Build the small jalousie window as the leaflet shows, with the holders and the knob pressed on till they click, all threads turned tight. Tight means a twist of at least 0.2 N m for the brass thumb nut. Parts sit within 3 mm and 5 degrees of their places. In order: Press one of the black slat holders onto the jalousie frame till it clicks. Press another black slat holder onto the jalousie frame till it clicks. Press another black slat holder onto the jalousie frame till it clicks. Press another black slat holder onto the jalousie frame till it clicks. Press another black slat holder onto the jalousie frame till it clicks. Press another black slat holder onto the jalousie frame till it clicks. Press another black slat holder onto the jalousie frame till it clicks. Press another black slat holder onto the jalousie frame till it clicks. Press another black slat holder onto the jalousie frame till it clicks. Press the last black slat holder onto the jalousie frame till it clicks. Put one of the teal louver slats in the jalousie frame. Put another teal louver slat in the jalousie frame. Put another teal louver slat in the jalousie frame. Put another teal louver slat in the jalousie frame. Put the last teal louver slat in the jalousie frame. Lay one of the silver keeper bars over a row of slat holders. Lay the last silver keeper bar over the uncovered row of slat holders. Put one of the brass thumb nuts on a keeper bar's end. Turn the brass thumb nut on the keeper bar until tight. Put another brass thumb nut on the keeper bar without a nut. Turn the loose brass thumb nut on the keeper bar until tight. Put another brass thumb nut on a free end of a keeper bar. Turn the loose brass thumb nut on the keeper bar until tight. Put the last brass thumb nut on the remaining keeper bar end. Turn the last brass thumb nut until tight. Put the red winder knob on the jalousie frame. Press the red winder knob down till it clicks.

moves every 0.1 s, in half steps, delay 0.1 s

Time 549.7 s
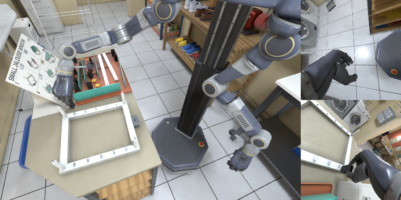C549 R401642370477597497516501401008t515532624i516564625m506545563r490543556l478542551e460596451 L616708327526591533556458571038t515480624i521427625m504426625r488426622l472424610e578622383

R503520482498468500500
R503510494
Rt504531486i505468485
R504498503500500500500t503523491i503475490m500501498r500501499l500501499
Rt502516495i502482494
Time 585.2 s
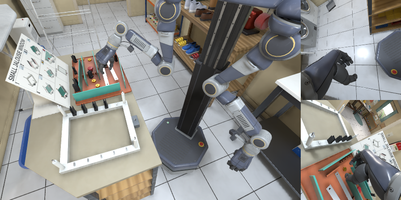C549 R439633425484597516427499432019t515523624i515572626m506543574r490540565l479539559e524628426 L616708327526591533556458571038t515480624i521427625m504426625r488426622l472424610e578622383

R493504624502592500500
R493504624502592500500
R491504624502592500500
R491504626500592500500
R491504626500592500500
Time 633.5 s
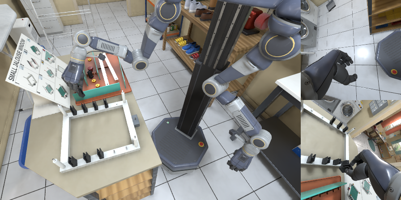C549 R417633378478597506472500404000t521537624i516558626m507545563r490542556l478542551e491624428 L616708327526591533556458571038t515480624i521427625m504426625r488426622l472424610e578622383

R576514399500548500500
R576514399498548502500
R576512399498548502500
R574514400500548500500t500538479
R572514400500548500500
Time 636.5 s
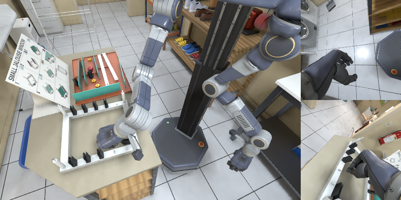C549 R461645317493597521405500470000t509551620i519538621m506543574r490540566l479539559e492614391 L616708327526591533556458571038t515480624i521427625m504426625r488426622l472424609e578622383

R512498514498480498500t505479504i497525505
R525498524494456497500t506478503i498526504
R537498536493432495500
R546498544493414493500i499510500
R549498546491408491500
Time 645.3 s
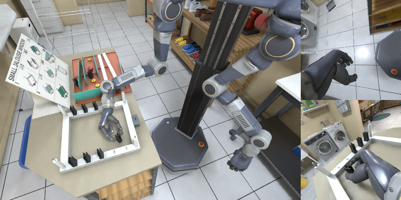C549 R463658335563556446433504426015t515526625i515568626m506543574r490540566l479539560e511628426 L616708327526591533556458571038t515480624i521427625m504426625r488426622l472424610e578622383

R481480517
R481478517500498502500
R488468510502486510500
R500462500507472519500
R507466491511454534500e435486488
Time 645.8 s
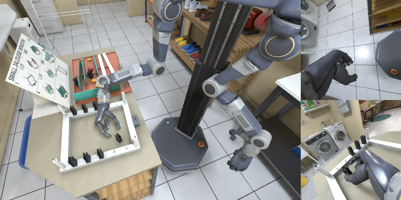C549 R458653339563559449436502423023t515520625i515574626m506544574r490540566l479539560e508628426 L616708327526591533556458571038t515480624i521427625m504426625r488426622l472424610e578622383

R510476485513436547500
R510482487514428553500
R516484486510428554500
R518484489504428555500
R517484493495428556500
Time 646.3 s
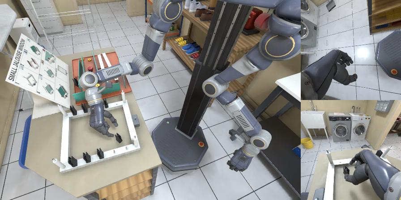C549 R460647337548587491489496401023t515520625i515574626m506544574r490540566l479539560e489622420 L616708327526591533556458571038t515480624i521427625m504426625r488426622l472424609e578622383

R519484495485428554500
R519484497480428552500
R517486497476428549500
R514490498475432545500
R512504500479448533500
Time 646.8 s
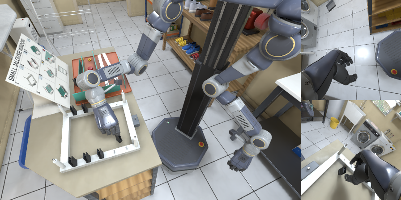C549 R463644335501600495557496418023t515520625i515574626m506544574r490540566l479539560e483619417 L616708327526591533556458571038t515480624i521427625m504426625r488426622l472424610e578622383

R508516501486466522500
R504512501492484511500
hold
hold
hold
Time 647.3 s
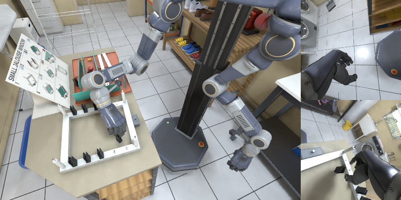C549 R464646334486597482578500438023t515520625i515574626m506544574r490540566l479539560e484620419 L616708327526591533556458571038t515480624i521427625m504426625r488426622l472424609e578622383

hold
R502524502502496500500e495500505
R502548500502492500500
R500550500
R502542502
R502524502
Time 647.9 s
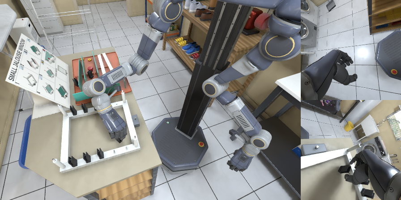C549 R464656334487598483580500440023t515520625i515574626m506544574r490540566l479539560e485621420 L616708327526591533556458571038t515480624i521427625m504426625r488426622l472424610e578622383

hold
hold
Rt500505500i500494500
Rt500506500i500493500
Rt500506500i500493500
Rt500505500i500493500
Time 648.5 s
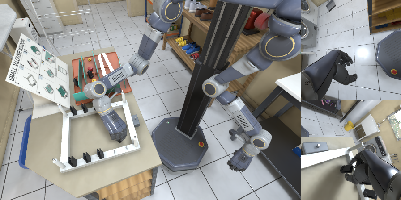C549 R464657334487598482580500440017t515525625i515568626m506544574r490540566l479539560e485621420 L616708327526591533556458571038t515480624i521427625m504426625r488426622l472424610e578622383

Rt500505500i500493500
Rt500505500i501492500
Rt500504499i501494498
Rt501512496i502487495m500500498r500501498l500501498
Rt502520493i503481492m500500497r500500497l501500497
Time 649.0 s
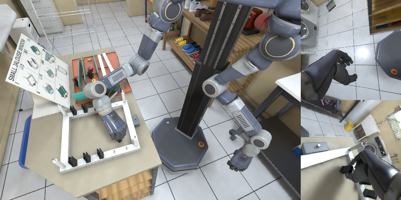C549 R464657334487598482580500440012t515527625i515563626m506544574r490540566l479539560e485621420 L616708327526591533556458571038t515480624i521427625m504426625r488426622l472424610e578622383

R502500500t502522493i503481493l501501497
Rm500500497r500500497l501501497
Rt502520494m500500497r500500497
Rm500500497l500500498
Rm500500497r500500497l500500498
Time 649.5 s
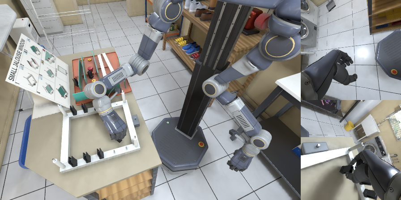C549 R464657334487598482580500440010t515528624i515562625m507544569r490540561l479540555e485621420 L616708327526591533556458571038t515480624i521427625m504426625r488426622l472424610e578622383

hold
R502494502t503525491i504477491m500500497r500501497l500501498
R502466502t505537484i507466483m500500497l500501498
R500436498500502500500t506540481i508463480m500500497
R499426482500520500500i508463479r500501498l500501498
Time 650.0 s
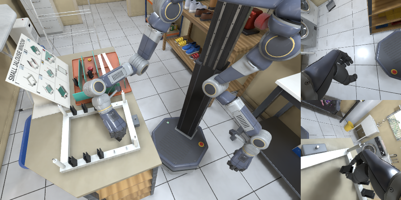C549 R464650334486598482580500440009t515529624i515562625m507544565r490541558l478541552e484620419 L616708327526591533556458571038t515480624i521427625m504426625r488426622l472424610e578622383

R498434463500540500500m500501498
R495462443500562500500i508462479
R493492430500576500500r499502499
R495516441500562502500
R498528463500540502500
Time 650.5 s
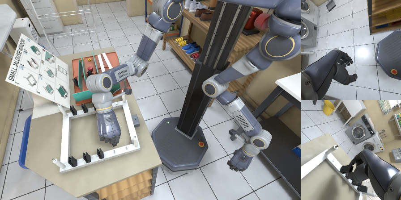C549 R462643320480598492539501408009t515530624i515562625m507545563r490543556l478542551e485620413 L616708327526591533556458571038t515480624i521427625m504426625r488426622l472424609e578622383

R499520484498520502500
R500508498
hold
R502500502500500500500
hold
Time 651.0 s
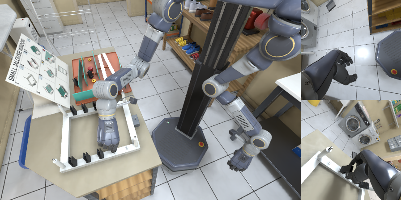C549 R462646318479597494530500405009t515530624i515562625m507545563r490543556l478542551e486620413 L616708327526591533556458571038t515480624i521427625m504426625r488426622l472424610e578622383

hold
R502512502500500502500
R504524503499500504500
R504524503
R502518502
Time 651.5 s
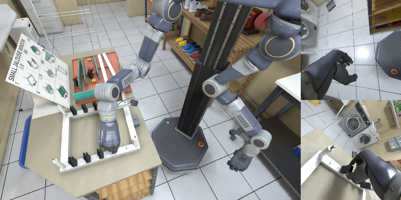C549 R462650318477597494530501405009t515530624i515562625m507545563r490543556l478542551e488621414 L616708327526591533556458571038t515480624i521427625m504426625r488426622l472424610e578622383

hold
R502506502
hold
hold
R501512506
